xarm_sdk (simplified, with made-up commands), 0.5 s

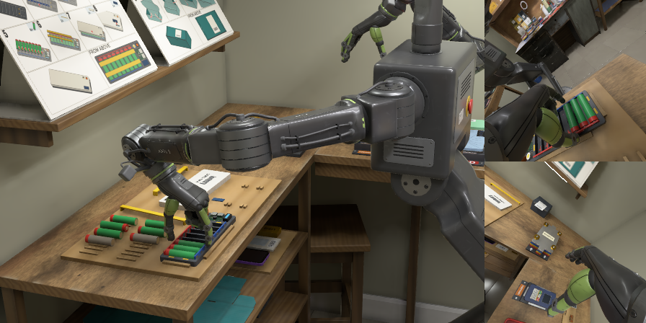R 267 -380 267, 0 0 -100, 100 0 0, 96, tips 15 -12 123, 21 106 124, 4 106 125, -13 107 122, -28 104 102. L 409 393 40, 0 0 -100, 100 10 0, 47, tips 15 -5 124, 15 -89 125, 7 -44 66, -10 -41 58, -22 -41 53. Base. Camera -307 1585 721, 41 -84 -35, -90 -43 -3
right.set_servo_cartesian([267.1, -380.2, 266.7, -179.9, -0.1, 90.0])
right.set_gripper_position(850)
right.move_thumb(14.9, -12.0, 123.1)
right.move_index(21.1, 105.6, 124.2)
right.move_middle(3.9, 106.3, 125.3)
right.move_ring(-12.5, 106.7, 121.6)
right.move_little(-28.2, 104.4, 102.2)
left.set_servo_cartesian([408.9, 392.8, 40.1, 179.8, 0.0, 95.6])
left.set_gripper_position(416)
left.move_thumb(14.9, -4.6, 124.4)
left.move_index(14.8, -89.3, 125.3)
left.move_middle(6.6, -43.8, 66.3)
left.move_ring(-9.7, -40.6, 58.3)
left.move_little(-21.9, -41.2, 53.2)
base.move(0.0, 0.0, 0.0)

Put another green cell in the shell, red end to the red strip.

right.set_servo_cartesian([267.2, -380.2, 266.7, -179.9, 0.0, 90.0])
left.set_servo_cartesian([450.5, 395.1, 53.6, 179.9, -0.1, 132.7])
left.set_gripper_position(432)
left.move_thumb(14.8, -3.7, 124.3)
left.move_index(14.8, -89.5, 125.3)
left.move_middle(6.6, -43.6, 73.4)
left.move_ring(-9.8, -41.6, 64.6)
left.move_little(-21.6, -39.8, 58.2)
